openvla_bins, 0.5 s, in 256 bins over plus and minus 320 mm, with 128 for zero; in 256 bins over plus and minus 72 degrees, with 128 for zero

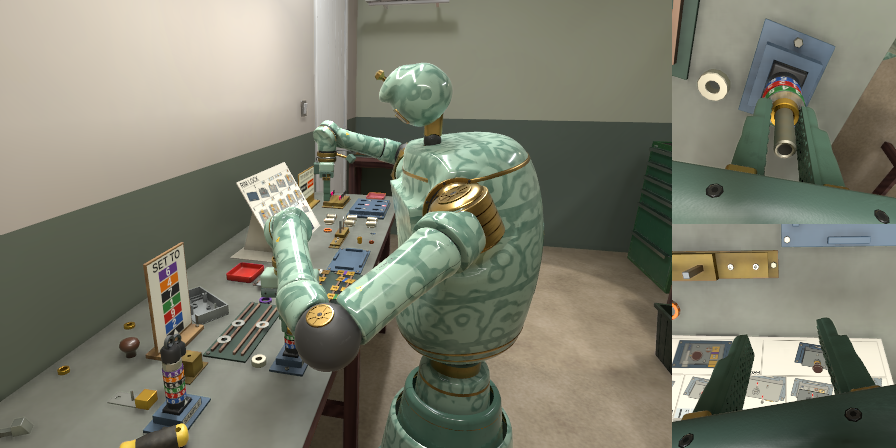R -32 -99 1511, -1 95 30, -1 30 -95, 50. L -91 210 902, 1 95 30, 99 2 -10, 20. Base. Camera 558, 0 -95 -30

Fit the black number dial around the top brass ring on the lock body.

128 128 128 128 128 128 117 128 124 127 128 128 128 114 128 128 128
